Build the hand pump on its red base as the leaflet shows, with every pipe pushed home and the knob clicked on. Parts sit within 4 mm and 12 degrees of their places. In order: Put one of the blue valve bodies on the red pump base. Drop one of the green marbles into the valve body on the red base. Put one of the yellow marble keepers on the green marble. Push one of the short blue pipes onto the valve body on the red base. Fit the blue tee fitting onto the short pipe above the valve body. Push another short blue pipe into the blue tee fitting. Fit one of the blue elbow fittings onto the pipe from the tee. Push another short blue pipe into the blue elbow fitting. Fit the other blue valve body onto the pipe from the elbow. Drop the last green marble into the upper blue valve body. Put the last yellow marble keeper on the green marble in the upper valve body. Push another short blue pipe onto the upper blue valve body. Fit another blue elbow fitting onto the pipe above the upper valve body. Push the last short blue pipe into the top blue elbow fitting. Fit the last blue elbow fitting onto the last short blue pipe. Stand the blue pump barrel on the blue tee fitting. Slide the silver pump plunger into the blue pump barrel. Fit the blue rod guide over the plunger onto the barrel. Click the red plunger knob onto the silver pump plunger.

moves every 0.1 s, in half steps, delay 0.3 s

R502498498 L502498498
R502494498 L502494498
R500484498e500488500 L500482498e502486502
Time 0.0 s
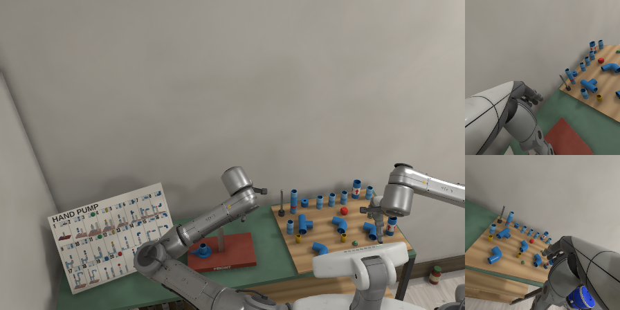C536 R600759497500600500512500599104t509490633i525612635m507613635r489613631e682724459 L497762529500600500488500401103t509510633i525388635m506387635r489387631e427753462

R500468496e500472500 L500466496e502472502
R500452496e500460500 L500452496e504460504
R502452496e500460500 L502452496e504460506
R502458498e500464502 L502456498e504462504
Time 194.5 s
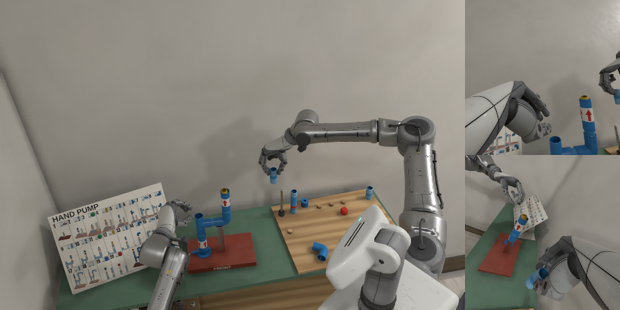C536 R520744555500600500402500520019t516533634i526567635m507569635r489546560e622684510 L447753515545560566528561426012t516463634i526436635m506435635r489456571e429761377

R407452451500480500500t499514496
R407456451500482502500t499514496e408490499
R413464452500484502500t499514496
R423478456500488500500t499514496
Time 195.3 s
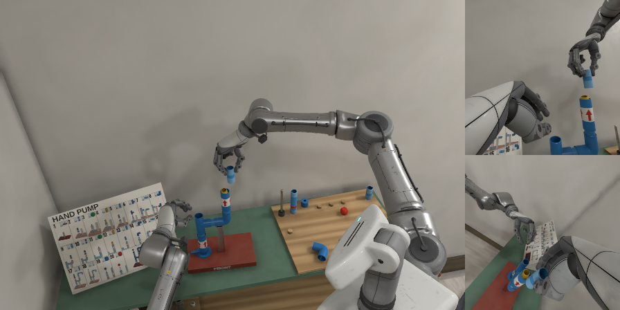C536 R481726535500600500400500491019t516533634i526567635m507568635r489546560e588679510 L446753515545559566528561426012t516463634i526436635m506435635r489456571e429761377

Rt499516496m500491497
Rt499516495
R500498498t499514496i498493498m500493497
Rt499514496
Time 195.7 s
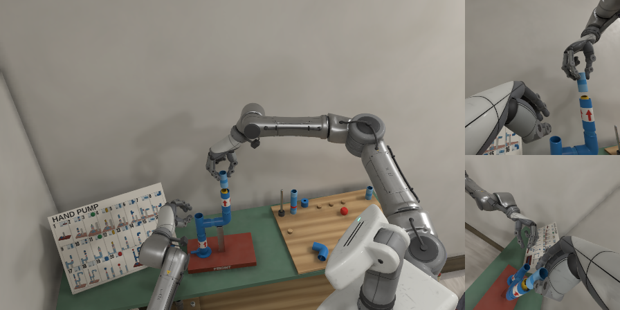C536 R478729534499600500401499490019t516533634i526567635m506568635r489546560e587680510 L447753515545559566528561426012t516463634i526436635m506435635r489456571e429761377

Rt499514496
Rt499514496
Rt499514496
Rt499514496
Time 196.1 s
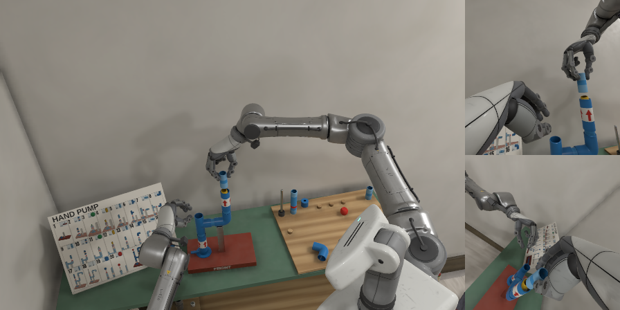C536 R478729534499600500401499490019t516533634i526567635m507568635r489546560e587680510 L446753515546559566528561426012t516463634i526436635m506435635r489456571e429761377

Rt499514496
R504500498t499514496
R506500498t499514496
Rt499514496
Rt498514496
Rt498514496
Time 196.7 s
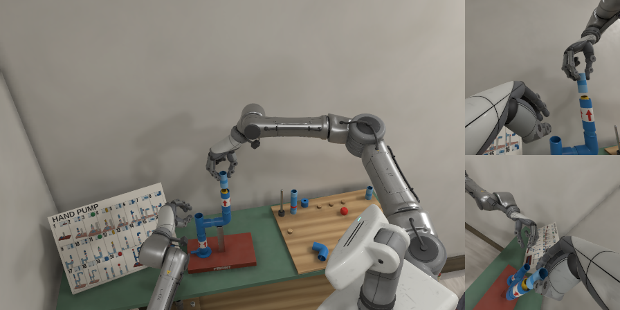C536 R478729534499600500401499490019t516533634i526567635m507568635r489546560e587680511 L446753515546559566528561426012t516463634i526436635m506435635r489456571e429761377

Rt498514496
R500500494498500500500t498514496
R500504492496500502500t498514496
R500506492496500502500t498514496
R502508494496500502500t498514496
R502508496t498514496
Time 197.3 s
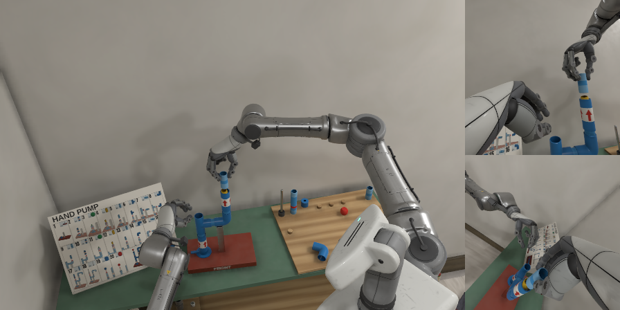C536 R478730533499600499401498490019t516533634i526567635m507568635r489546560e587681511 L446753515546559566528561426012t516463634i526436635m506435635r489456571e429761377

R502508496t498514496
R500508496t498514496e490504500
R502508498t498514496e490502500
R502504498t498514496
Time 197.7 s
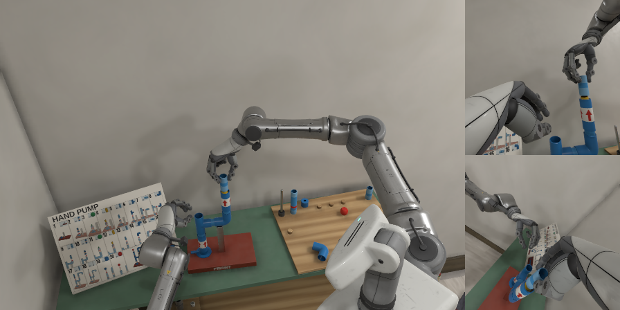C536 R478732533498600497401497490019t516533634i526567635m507568635r489546560e588682511 L446753515546559566528561426012t516463634i526436635m506435635r489456571e429761377

Rt498514496
Rt498514496
Rt498514496
Rt497514496
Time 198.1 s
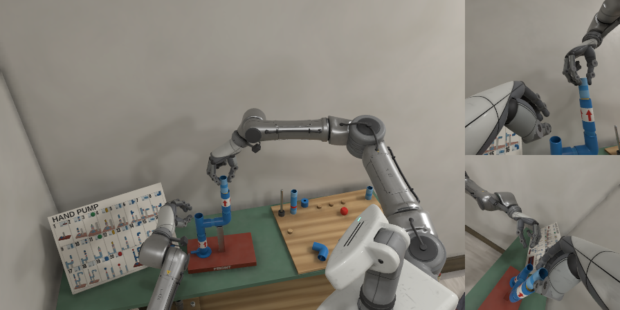C536 R478733533498600497401498490019t516533634i526567635m507568635r489546560e588682511 L446753515546559566528561426012t516463634i526436635m506435635r489456571e429761377

Rt497514496
Rt497514496
Rt497514496
Rt497514496
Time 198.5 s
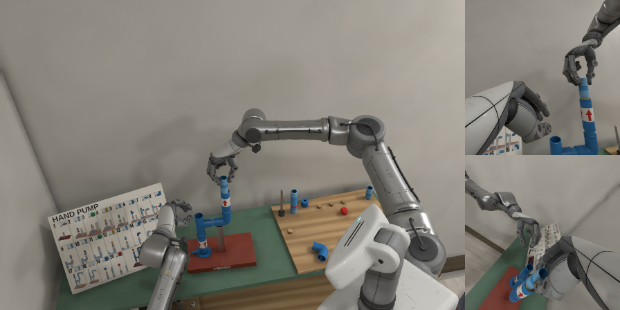C536 R478733533498600497401498490019t516533634i526567635m507568635r489546560e588682511 L446753515546559566528561426012t516463634i526436635m506435635r489456571e429761377

Rt497514496m500493498
R502498500t497514496
R504500502t497514496
R504504502t497514495
R504506500t497514496
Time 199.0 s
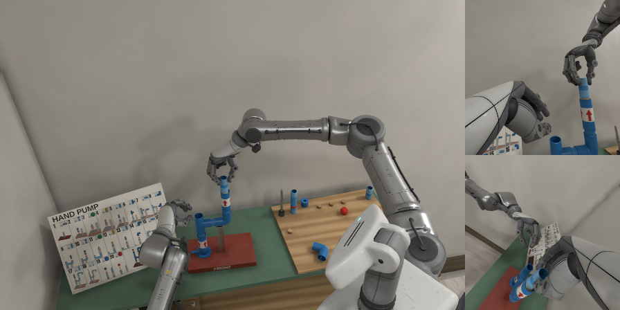C536 R478733533498600497401498490019t516533634i526567635m507568635r489546560e588682511 L446753515546559566528561426012t516463634i526436635m506435635r489456571e429761377

R502508498t497514496
R502510496t497514496
Rt497514496
R502502498t497514496
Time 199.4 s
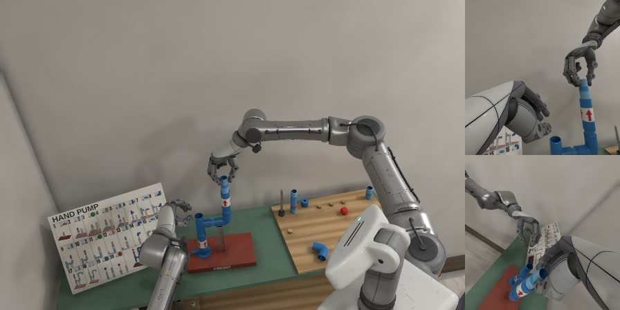C536 R479734534498600497401498490019t516533634i526567635m507568635r489546560e588683511 L446753515546559566528561426012t516463634i526436635m506435635r489456571e429761377

R502500498498500500500t497514496
Rt497514496
Rt497514496
Rt497514496
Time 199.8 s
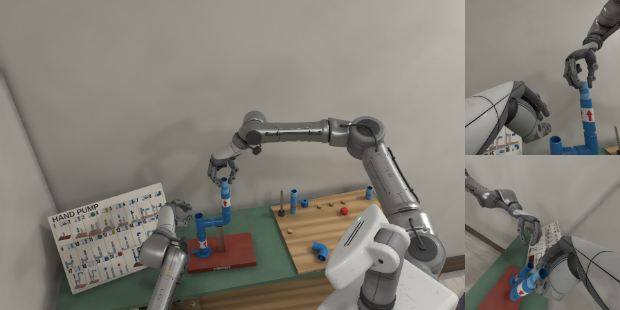C536 R479736534498600497401497490019t516532634i526567635m507568635r489546560e588683512 L446753515546559566528561426012t516463634i526436635m506435635r489456571e429761377

Rt496514496
R502500496500500502500t496514496
R502504496502500504500t496514496
R502510496t496514496
R500514496500500500500t496514496
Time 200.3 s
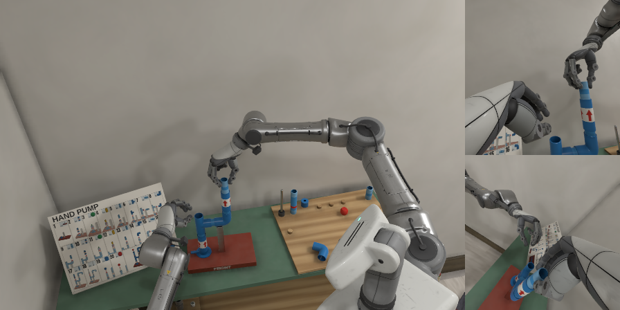C536 R478736533498600496401497490019t516532634i526567635m507568635r489546560e588684512 L446753515546559566528561426012t516463634i526436635m506435635r489456571e429761377

R498514496t496514496
R498516496500500498500t496514496
R498514496t496515495m500493497
R500512496t497518494i499492497m500492496
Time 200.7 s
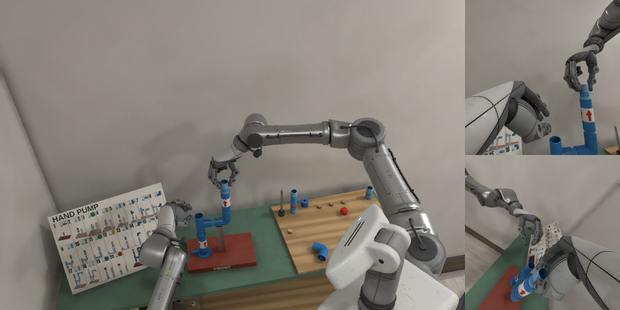C536 R478738533497600497401496490019t516532634i526567635m507568635r489546560e589685512 L447753515545559566528561426012t516463634i526436635m506435635r489456571e429761377

R502508496t497520493i499491497m500491496
R502508498t497521493i499491497
Rt497521493m499491497
Rt497521493
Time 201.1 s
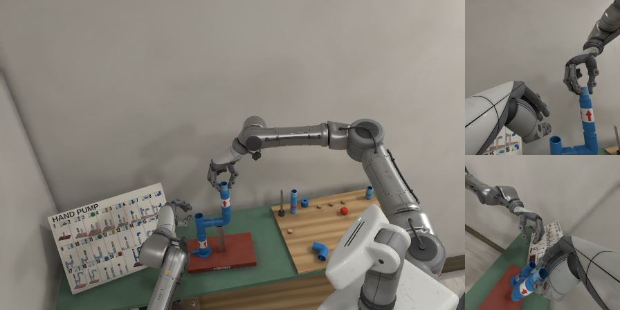C536 R478740533497600497401497490018t516532634i526566635m507568634r489546560e588686512 L447753514545559566528561426012t516463634i526436635m506435635r489456571e429761377

Rt497521493
Rt497520493
Rt497520493
R502504498t497520493
R502502500498500498500t497516495i498493498m500492497
R500500500t499506498i499497499m500497499
R500502498498500500500t500499500i500501500m500501500
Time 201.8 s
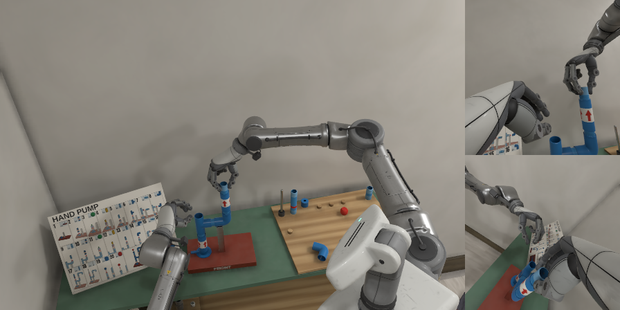C536 R478740533497600497401497490018t516533633i526566635m506568634r489546560e588686512 L447753515545559566528561426012t516463634i526436635m506435635r489456571e429761377

hold
Ri500501500
R502498498t500500499i500501500m500501500
Rt500498500i500503500m500503500
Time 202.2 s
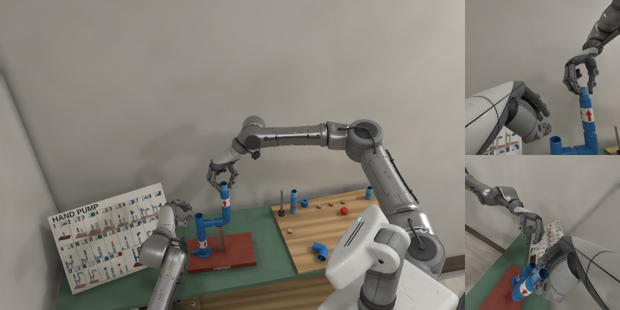C536 R478741533498600496401497490021t515530634i526568635m506569635r489546560e587686512 L446753515546559566528561426012t516463634i526436635m506435635r489456571e429761377

Rt499496500i500504500m500505500
Rm500504500
Rt500498500i500502500r500500501
R502496498i500503500m500501500r500498505
R502482498t499496500i500507500m500505500r500499506
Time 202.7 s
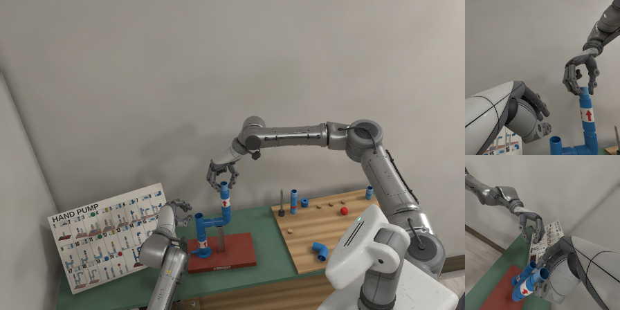C536 R478741533498600496401497490026t515529633i526570635m506572635r489546560e587686512 L446753515545559566528561426012t516463634i526436635m506435635r489456571e429761377

R502464500t499492501i500510501m500508501r500499506
R504448500m500508501r500499506e488478492
R506436500i499505500r500499505
R514420500
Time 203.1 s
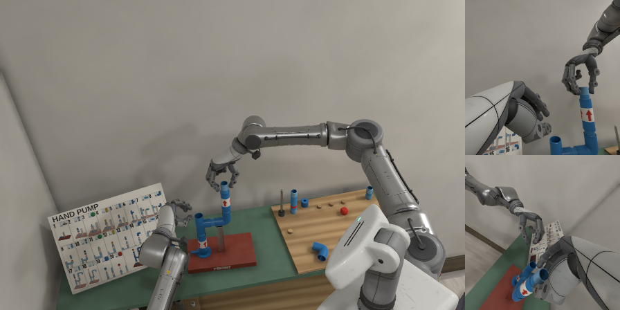C536 R478739533498600496401497490032t515526633i526574635m507575635r489545564e587686512 L446753515546559566528561426012t516463634i526436635m506435635r489456571e429761377

R526408501t500499500
R552420501r500500501
R578444502e558476496
R594490501500502500500e580490500
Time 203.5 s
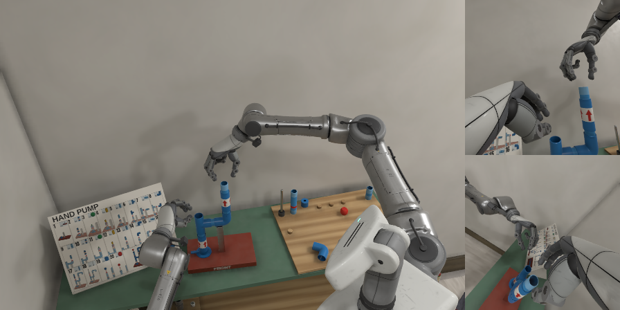C536 R480724534497600496401497490047t513519634i525583635m507583636r489544571e589678510 L446753515546559566528561426012t516463634i526436635m506435635r489456571e429761377

R598528497498506500500e592506501
R590554496496518502500
R580560496496530502500
R570562496496536502500
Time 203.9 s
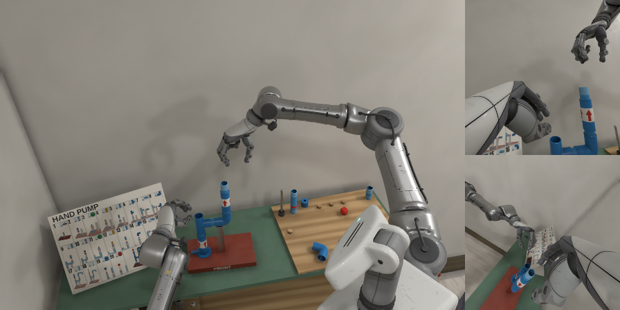C536 R496716534497600496400497491048t513519634i525583635m507583636r489544571e606675509 L447753514546559566528561426012t516463634i526436635m506435635r489456571e429761377

R560556496496538504500
R552552495496538504500
R550552495496536504500
R546550495496536504500
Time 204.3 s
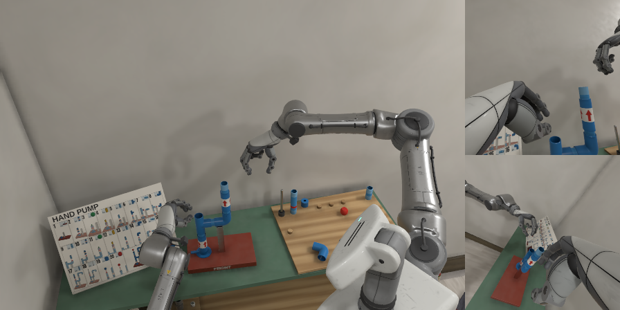C536 R510727534495600495401495510048t513519634i525583635m507583636r489544571e622677508 L447753515546559566528561426012t516463634i526436635m506435635r489456571e429761377

R544548493496538504500
R540546493496538506500
R538546493496538506500
R538546495496538504500
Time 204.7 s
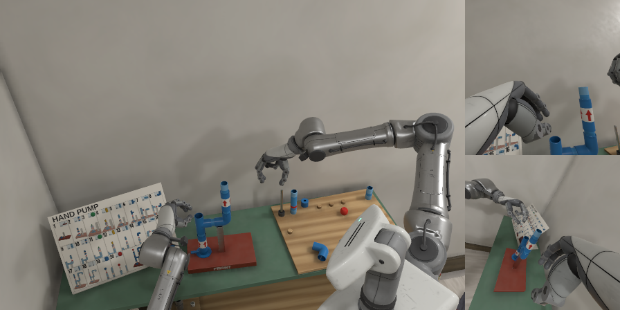C536 R522740534489599494408493540048t513519634i525583635m507583636r489544571e637680504 L447753515546559566528561426012t516463634i526436635m506435635r489456571e429761377

R538546495498536504500
R536546495498536504500e520524497
R534544495496538504500e514522498
R534544495496538506500e510526500
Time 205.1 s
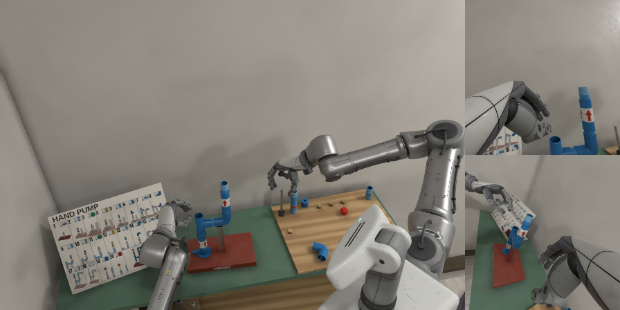C536 R530750534484599495423491564048t513519634i525583635m507583636r489544571e645686502 L447753515546559566528561426012t516463634i526436635m506435635r489456571e429761377

R534544495496538506500
R534544495496538504500
R532546495496536504500
R532546495498536504500
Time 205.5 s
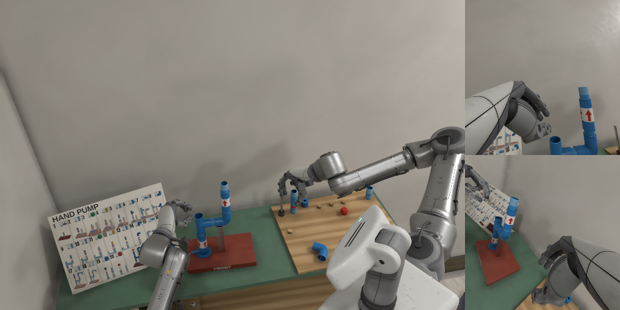C536 R536758533480598497441491580048t513519634i525583635m507583636r489544571e648690501 L447753515546559566528561426012t516463634i526436635m506435635r489456571e429761377

R532548495496538504500
R532548495496538504500
R532550495496538504500
R532550493496536504500
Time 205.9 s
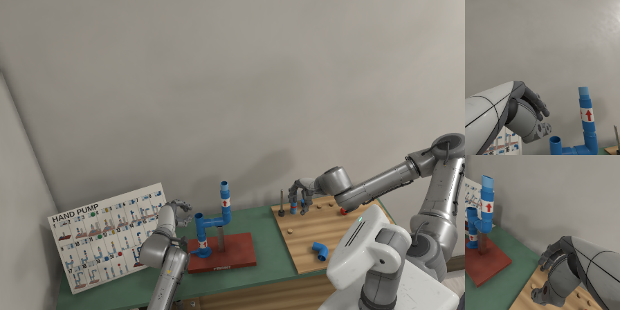C536 R544770533476597501468492595048t513519634i525583635m507583636r489544571e650697502 L447753515545560566528561426012t516463634i526436635m506435635r489456571e429761377

R532552493496536502500e486530512
R532556495498538502500e482528515
R532560495498538504500
R532562495496538504500
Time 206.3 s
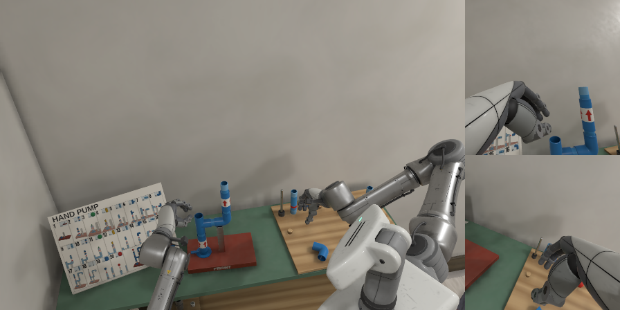C536 R551780532473596504496494600048t513519634i525583635m507583636r489544571e649703503 L447753515545560566528561426012t516463634i526436635m506435635r489456571e429761377

R534568493496536504500
R530572495496534502500
R526574495496532502500
R516562494498524502500e474542511
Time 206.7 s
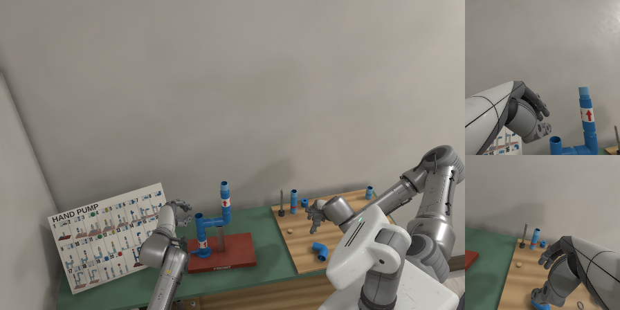C536 R558793532472596509523498597048t513519634i525583635m507583636r489544571e646711505 L447753515545560566528561426012t516463634i526436635m506435635r489456571e429761377

R508546496500514500500
R502524498500506500500
R500510496500502500500
hold
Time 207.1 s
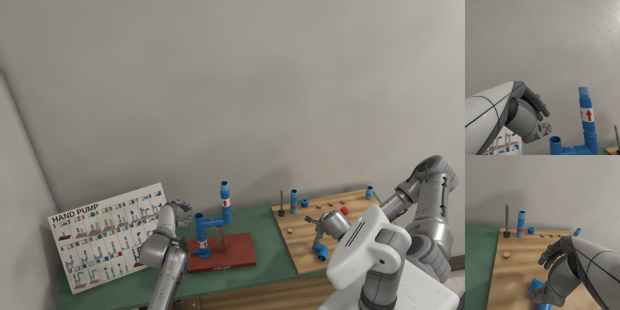C536 R562807532472595512541500591048t513519634i525583635m507583636r489544571e644719506 L447754515545560566528561426012t516463634i526436635m506435635r489456571e429761377

R500498498
hold
hold
hold
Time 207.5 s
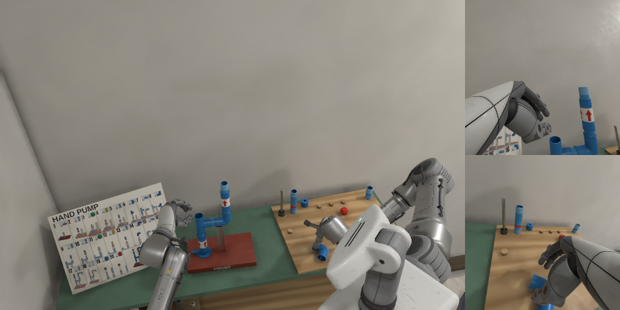C536 R563811532473595513544500590048t513519634i525583635m507583636r489544571e642721507 L447753515545559566528561426012t516463634i526436635m506435635r489456571e429761377

hold
hold
hold
R498498498
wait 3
R500508498
R500518498502498500500
R500528500
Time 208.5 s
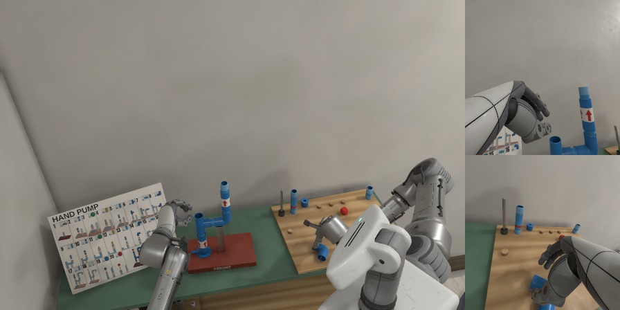C536 R562811532473595513544500590048t513519634i525583635m507583636r489544571e642721507 L447753515545559566528561426012t516463634i526436635m506435635r489456571e429761377

R500530498
R500528498
R500524496500500502500
R500514498
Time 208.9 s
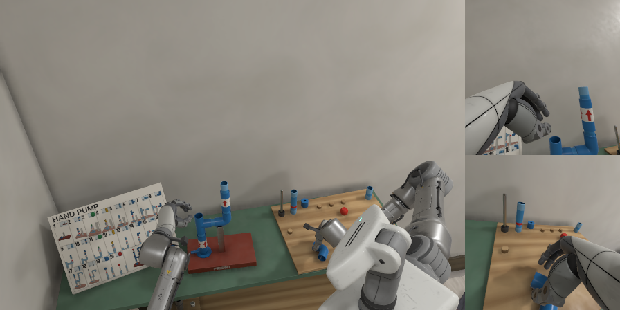C536 R562816532473595514543500590048t513519634i525583635m507583636r489544571e641725507 L447753515545560566528561426012t516463634i526436635m506435635r489456571e429761377

hold
R500500498
hold
hold
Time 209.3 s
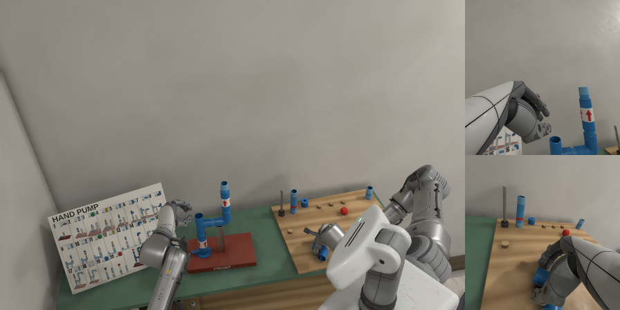C536 R562820532472595513543500590048t513519634i525583635m507583636r489544571e641727507 L447753515545560566528561426012t516463634i526436635m506435635r489456571e429761377

hold
Rt501504500i500497500m500496500
Rt501506500i500495500m500494500
hold
Rt501505500i500496500m500494500
Rt501504500i500496500m500494500
